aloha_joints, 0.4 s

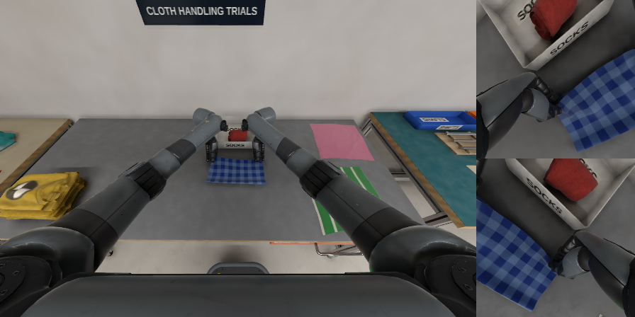R joints 53 11 -38 47 43 -89 29, 609 -95 838, -66 -2 -75, 75 3 -66, 0, tips 14 46 122, 24 48 124, 6 52 127, -13 48 121. L joints 52 16 -41 51 48 -88 32, 610 121 835, -66 -1 -75, -75 -1 66, 0, tips 16 -42 123, 24 -51 125, 6 -47 124, -13 -47 121. Torso joints 714. Base. Head 0 52. Camera 126 0 1461, 62 0 -79, 0 -100 0
[0.902, 0.284, -0.721, 0.888, 0.834, -1.543, 0.559, 0.00, 0.016, -0.042, 0.123, 0.024, -0.051, 0.125, 0.006, -0.047, 0.124, -0.013, -0.047, 0.121, 0.929, 0.190, -0.663, 0.812, 0.757, -1.559, 0.505, 0.00, 0.014, 0.046, 0.122, 0.024, 0.048, 0.124, 0.006, 0.052, 0.127, -0.013, 0.048, 0.121, 0.714, 0.000, 0.000, 0.000, -0.002, 0.908]

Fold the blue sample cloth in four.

[0.896, 0.288, -0.720, 0.904, 0.830, -1.546, 0.565, 0.00, 0.022, -0.076, 0.104, 0.022, -0.026, 0.113, 0.006, -0.037, 0.118, -0.013, -0.047, 0.121, 0.915, 0.198, -0.661, 0.841, 0.751, -1.567, 0.514, 0.00, 0.022, 0.078, 0.104, 0.022, 0.027, 0.112, 0.006, 0.037, 0.118, -0.013, 0.048, 0.121, 0.714, 0.000, 0.000, 0.000, 0.000, 0.908]
